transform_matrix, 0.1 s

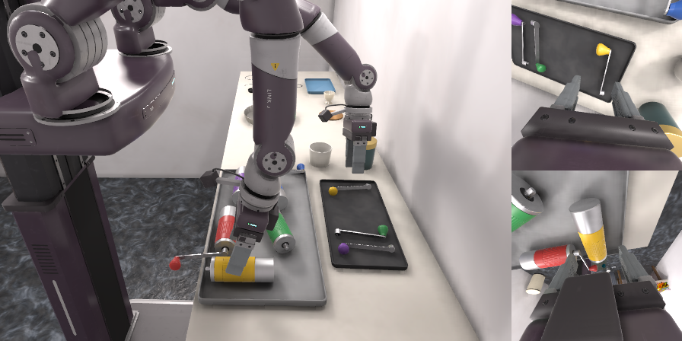R 312 -220 80, -30 0 -95, 2 -100 0, 79. L 593 107 80, 1 -29 -96, -5 96 -29, 58. Base. Camera 372 -751 576, -4 86 -51, 100 4 -1
right matrix: 0.952 0.017 -0.304 0.312 0.017 -1.000 -0.002 -0.220 -0.304 -0.003 -0.953 0.080; gripper: 0.079
left matrix: -0.999 -0.051 0.005 0.593 -0.051 0.957 -0.287 0.107 0.010 -0.287 -0.958 0.080; gripper: 0.058
base: 0.000 0.000 0.000

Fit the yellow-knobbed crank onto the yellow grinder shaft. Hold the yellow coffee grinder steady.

right matrix: 0.952 0.017 -0.304 0.312 0.017 -1.000 -0.003 -0.217 -0.304 -0.003 -0.953 0.071; gripper: 0.068
left matrix: -0.999 -0.050 0.008 0.593 -0.051 0.957 -0.286 0.108 0.006 -0.286 -0.958 0.071; gripper: 0.018
